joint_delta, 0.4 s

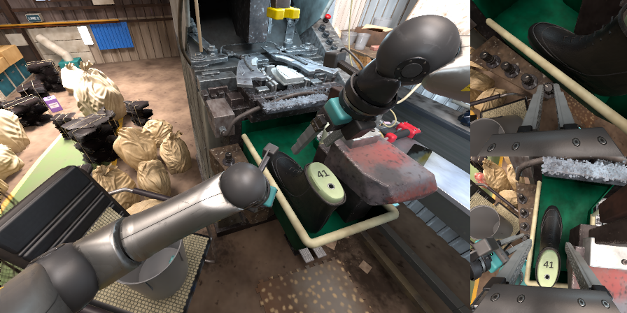R joints 60 86 -48 134 -101 82 46, 357 -288 1072, 42 1 -91, 2 -100 0, 70. L joints 48 2 -76 101 -155 80 41, 371 -193 919, 42 -41 -81, -70 -71 -1, 20. Torso joints 290. Camera 89 -26 1345, 70 -23 -68, -31 -95 0

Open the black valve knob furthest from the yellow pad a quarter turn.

R500501500500500499500500 L514520503500549462436480
